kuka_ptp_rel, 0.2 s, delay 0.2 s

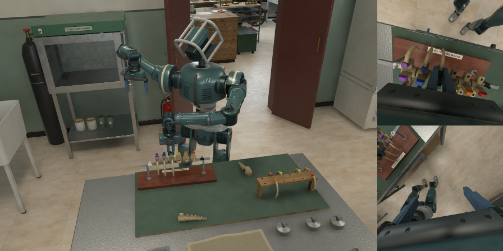R joints 0 119 33 122 -48 98 -136, 289 -300 415, 0 0 -100, 0 -100 0, 110. L joints 84 8 -87 78 86 -90 -81, 472 -26 167, -5 -2 -100, -49 87 0, 11. Torso joints 493. Base. Camera 1677 571 1079, -81 -33 -49, -36 93 -3

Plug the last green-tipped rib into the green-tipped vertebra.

R: PTP_REL {A1 0.06, A2 -0.02, A3 0.01, A4 0.04, A5 0.03, A6 0.03, A7 0.04}
L: PTP_REL {A1 -0.14, A2 0.21, A3 0.18, A4 0.12, A5 0.14, A6 0.15, A7 -0.14}
L: GRIP(28.1)
